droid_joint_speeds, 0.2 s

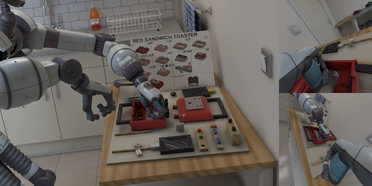R joints 97 93 -72 133 90 -51 -2, 516 -342 181, 0 0 -100, 75 67 0, 3, tips 24 41 134, 27 75 135, 9 54 93. L joints 94 35 -85 108 43 -42 35, 709 -91 40, 16 -19 -97, -62 74 -24, 0, tips 24 -44 133, 27 -71 136, 9 -54 84. Torso joints 434. Base. Camera 740 -1639 754, -6 93 -35, 99 2 -11

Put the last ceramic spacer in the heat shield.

[0.00, 0.00, 0.00, 0.00, 0.00, 0.00, 0.00, 0.97, 0.000, 0.000, 0.000, 0.000, 0.000, 0.000, 0.000, 0.000, 0.000, 0.00, 0.00, 0.00, 0.00, 0.00, 0.00, 0.00, 0.99, 0.002, 0.005, 0.000, 0.000, -0.005, 0.000, 0.000, 0.000, 0.000, 0.000, 0.000, 0.000, 0.00]
